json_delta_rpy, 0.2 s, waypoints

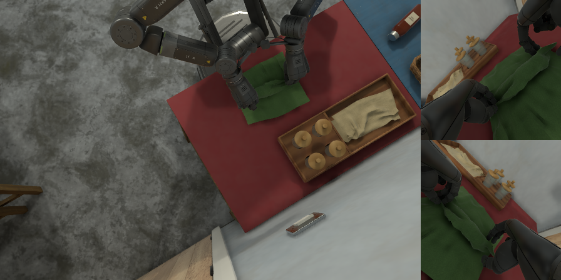R 270 -316 813, -1 0 -100, 100 -1 -1, 34, tips 15 22 124, 24 71 126, 6 72 125, -10 40 66, -22 39 59. L 310 -139 794, -1 0 -100, -92 38 1, 0, tips 19 -45 123, 23 -58 124, 5 -46 125, -10 -43 56, -22 -42 51. Base. Camera 454 -646 2057, -12 11 -99, 66 75 0

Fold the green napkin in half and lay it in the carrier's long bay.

{"right": {"position": {"x": -3.6, "y": 2.2, "z": 5.3}, "rotation": {"roll": 0.1, "pitch": -0.1, "yaw": 1.0}, "grip": 0.27, "thumb": {"thumb_x": 0.0, "thumb_y": 6.7, "thumb_z": -1.0}, "index": {"index_x": 0.0, "index_y": -3.8, "index_z": -0.5}, "middle": {"middle_x": 0.0, "middle_y": -2.7, "middle_z": -0.5}, "ring": {"ring_x": 0.0, "ring_y": 0.6, "ring_z": -0.4}, "little": {"little_x": 0.2, "little_y": 0.0, "little_z": 0.1}}, "left": {"position": {"x": 0.2, "y": 0.7, "z": -1.1}, "rotation": {"roll": 0.1, "pitch": 0.0, "yaw": 0.1}, "thumb": {"thumb_x": -1.3, "thumb_y": -16.2, "thumb_z": -7.4}, "index": {"index_x": -0.5, "index_y": 3.5, "index_z": -1.1}, "middle": {"middle_x": -1.1, "middle_y": 9.7, "middle_z": -5.4}, "ring": {"ring_x": -0.1, "ring_y": -0.3, "ring_z": -0.2}, "little": {"little_x": 0.4, "little_y": 0.0, "little_z": 0.0}}, "base": {"forward": 0.1, "left": 0.0, "turn_left": 0.0}}
